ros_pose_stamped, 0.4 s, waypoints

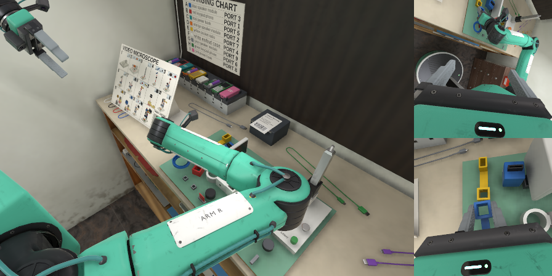R 610 -129 70, 65 -16 -74, -25 -97 0, 32. L 405 147 406, 13 -64 -76, -17 -76 62, 110. Camera 132 -470 651, 62 40 -68, 52 -85 -3
right_pose: {position: {x: 0.6097, y: -0.1291, z: 0.0698}, orientation: {x: 0.926, y: -0.116, z: 0.355, w: 0.043}}
right_gripper: {position: 0.0321}
left_pose: {position: {x: 0.4052, y: 0.1466, z: 0.4060}, orientation: {x: 0.935, y: -0.060, z: 0.090, w: 0.338}}
left_gripper: {position: 0.1100}

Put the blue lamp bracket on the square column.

right_pose: {position: {x: 0.6084, y: -0.2614, z: 0.1596}, orientation: {x: 0.925, y: -0.129, z: 0.354, w: 0.048}}
right_gripper: {position: 0.0003}
left_pose: {position: {x: 0.4048, y: 0.1457, z: 0.4062}, orientation: {x: 0.935, y: -0.060, z: 0.091, w: 0.337}}
